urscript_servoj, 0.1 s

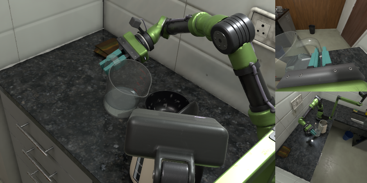R joints -9 34 -26 90 51 102 12, 504 117 239, 22 89 -40, 96 -13 24, 13. Camera -109 654 830, 51 -57 -64, -70 -71 7
servoj([-0.1527, 0.5913, -0.4475, 1.5771, 0.8818, 1.7813, 0.2158])
rq_move(220)

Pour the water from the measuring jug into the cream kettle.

servoj([-0.1889, 0.5321, -0.4832, 1.6419, 0.8982, 1.7695, 0.1655])
rq_move(255)
